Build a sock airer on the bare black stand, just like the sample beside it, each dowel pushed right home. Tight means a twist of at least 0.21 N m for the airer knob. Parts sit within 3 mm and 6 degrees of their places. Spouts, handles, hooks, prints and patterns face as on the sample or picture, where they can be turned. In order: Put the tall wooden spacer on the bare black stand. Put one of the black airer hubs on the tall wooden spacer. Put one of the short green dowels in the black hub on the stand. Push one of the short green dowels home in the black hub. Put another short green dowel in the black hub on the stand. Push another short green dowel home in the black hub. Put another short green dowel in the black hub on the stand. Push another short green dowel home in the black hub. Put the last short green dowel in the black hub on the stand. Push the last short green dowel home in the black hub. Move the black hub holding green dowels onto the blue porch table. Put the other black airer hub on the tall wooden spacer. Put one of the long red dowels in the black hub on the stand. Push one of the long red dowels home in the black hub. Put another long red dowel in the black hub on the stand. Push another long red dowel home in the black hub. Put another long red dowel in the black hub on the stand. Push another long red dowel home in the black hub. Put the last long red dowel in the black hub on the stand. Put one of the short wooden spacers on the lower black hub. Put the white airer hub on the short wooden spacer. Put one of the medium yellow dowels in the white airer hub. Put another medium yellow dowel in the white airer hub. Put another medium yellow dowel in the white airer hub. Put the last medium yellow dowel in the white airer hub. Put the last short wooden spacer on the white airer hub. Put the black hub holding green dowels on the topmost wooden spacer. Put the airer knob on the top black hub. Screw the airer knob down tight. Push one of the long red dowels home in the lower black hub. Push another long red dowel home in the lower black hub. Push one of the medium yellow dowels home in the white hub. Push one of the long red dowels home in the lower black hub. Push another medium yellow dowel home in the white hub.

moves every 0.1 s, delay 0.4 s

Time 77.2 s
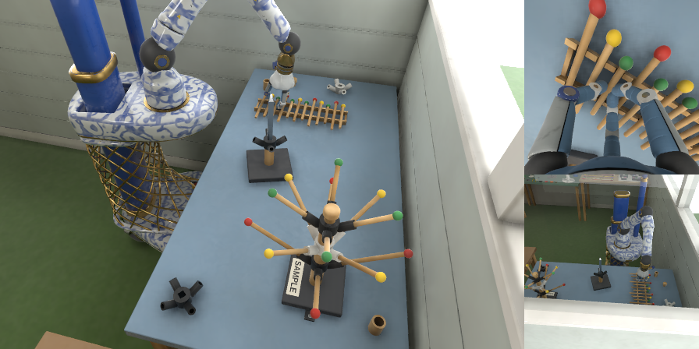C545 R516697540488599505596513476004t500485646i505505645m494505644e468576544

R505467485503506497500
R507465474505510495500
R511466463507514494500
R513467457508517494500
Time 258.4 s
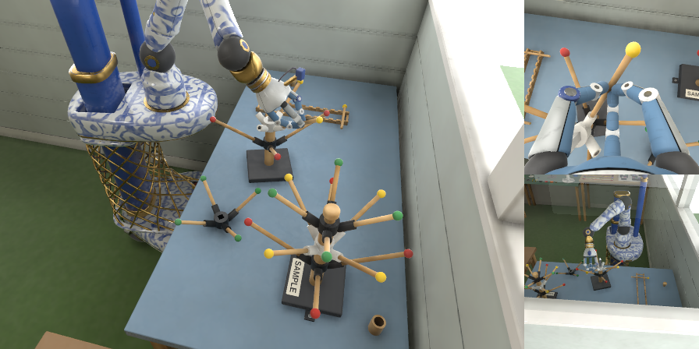C545 R525643441567575498457536417003t500486646i507505644m496505644e451563509

R498503502
R495505504
R494507506499499499500
R494507507
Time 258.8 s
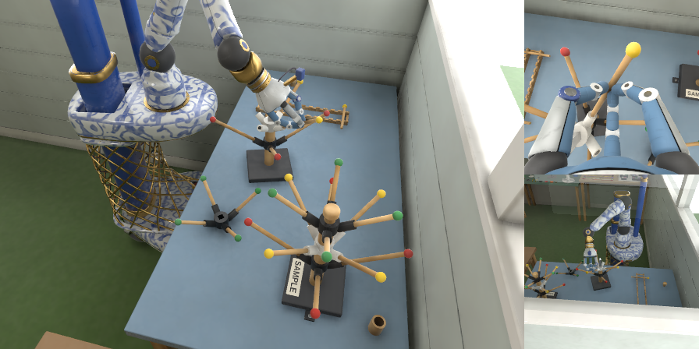C545 R525643441566575498457536417003t500486646i507505644m496505644e451563509

R494506505
R495504504
hold
hold
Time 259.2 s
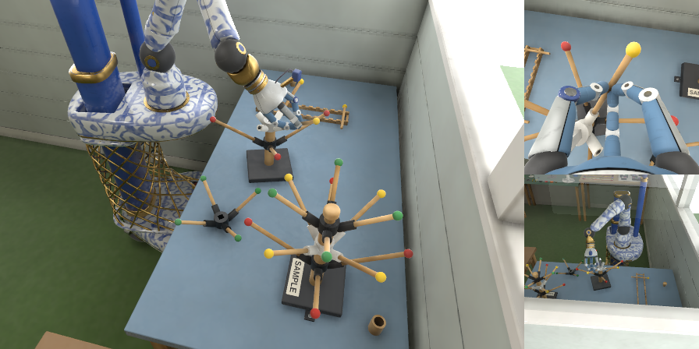C545 R524646443567574498458535416003t500486646i507505644m496505644e450562509

hold
R500501501499499500500t500513493i486491490m513490490
R500500501t500506496i495496496m503495496
Rt500498500i505502501m492502501
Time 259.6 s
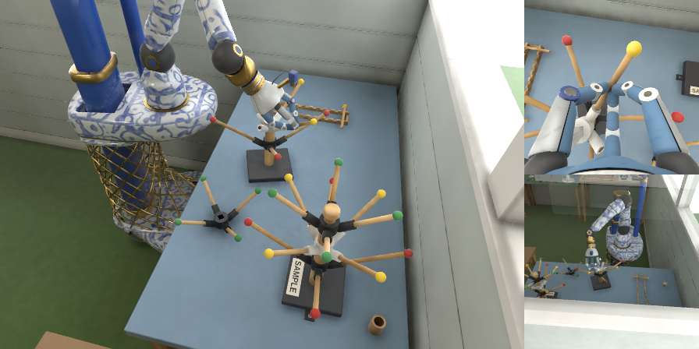C545 R522647444567574498458535416003t500487645i507505644m496505644e449561510

R499499500501500500500t500495502i509504503m488504503
R496496500t500495502
R493493500m493503502
R492491500t500499500
R492491500m499500500
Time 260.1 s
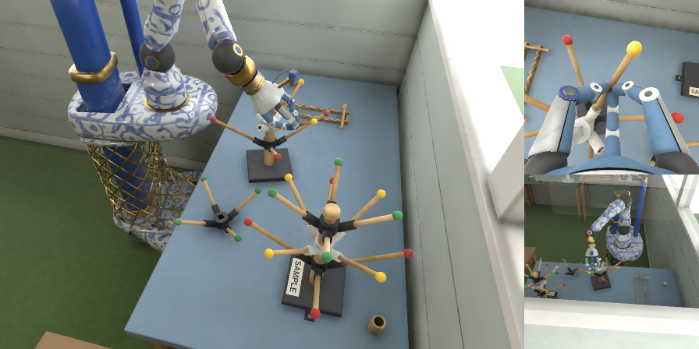C545 R522647444567574497459534416005t500486645i508506644m494506644e448561510

R495494500
hold
hold
hold
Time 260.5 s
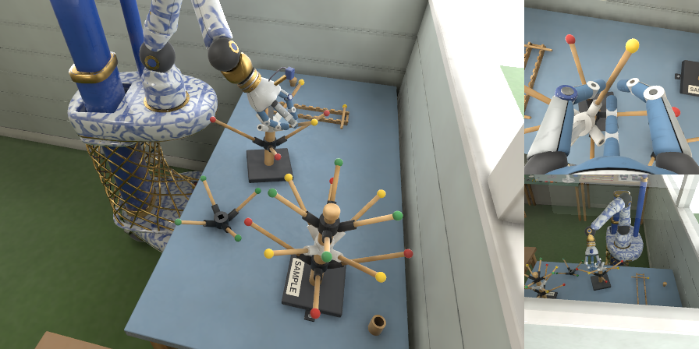C545 R520645444567574498459535416021t500481647i516509647m484509647e446560510

R497495500
R495490502499499501500
R499484507495495503500
R507479513492490505500
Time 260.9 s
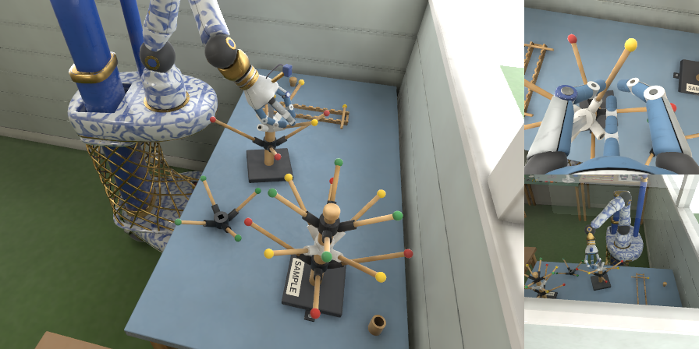C545 R518643445567574498459535416021t500482647i516509647m484509647e444560511

R512475520488485507500
R514473528485481509500
R511477540483476511500
R505484550483473513500
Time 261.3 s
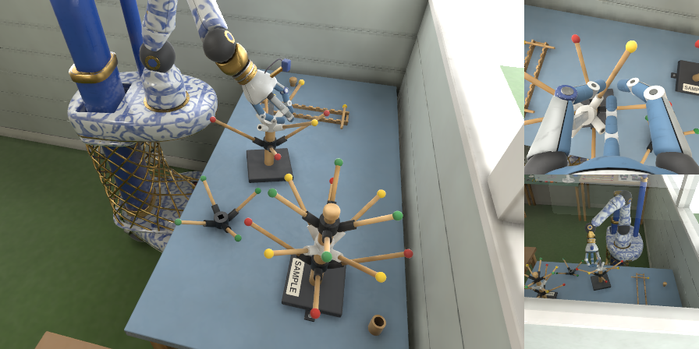C545 R517639446566575498461532414021t500482647i516509647m484509647e441558512

R496496555484473512500
R491506557486474512500
R489515557488475512500
R490522557490475511500
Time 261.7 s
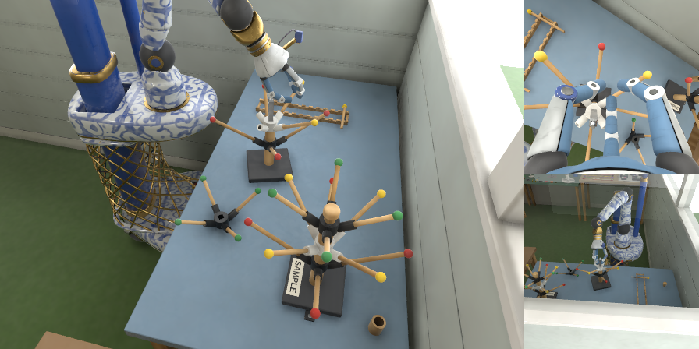C545 R522629458556583498484508402021t500482647i516509647m484509647e433556516

R492527554491476511500
R493531552492476511500
R495535551494476511500
R495538548495476510500
